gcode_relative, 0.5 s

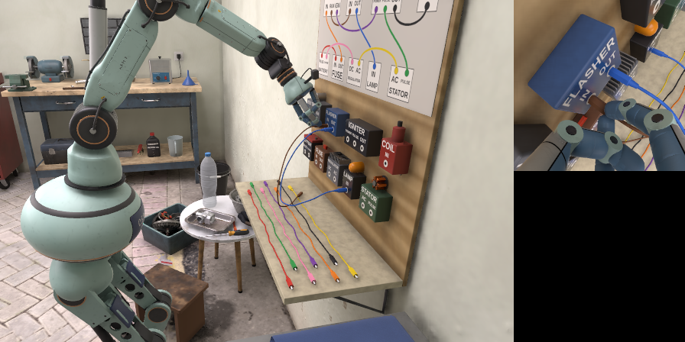R 622 29 280, 58 -33 -75, -81 -25 -52, 20, tips 0 28 100, 9 9 146, -5 11 145. Base. Camera 329 -1035 547, 9 92 -37, 100 -9 1

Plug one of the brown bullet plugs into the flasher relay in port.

G91 G1 X-7.8 Y-1.5 Z-1.1 A0.0 B0.0 C0.0 S1.6
M100 (thumb) 0.0 1.3 1.3
M100 (base) 0.3 0.0 0.0
